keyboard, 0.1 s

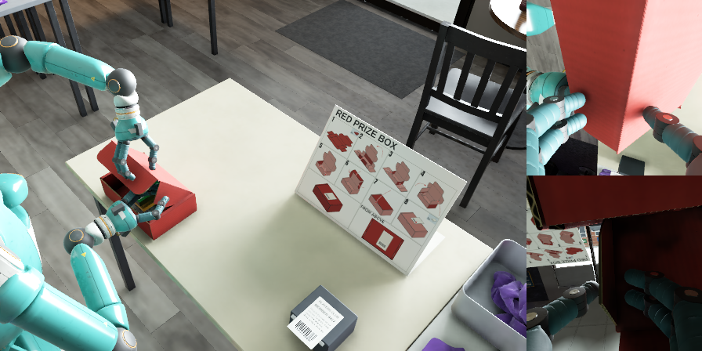R -269 974 869, 75 -2 66, -66 -7 75, 24, tips 0 -23 145, 12 18 147, -12 18 146. L -317 920 913, 12 90 -41, 67 23 71, 56, tips 0 37 146, 12 -36 146, -12 -36 147. Base. Camera 1913, 1 72 70, 100 -2 0

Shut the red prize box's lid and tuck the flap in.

R> z3 thumb 0 1 1
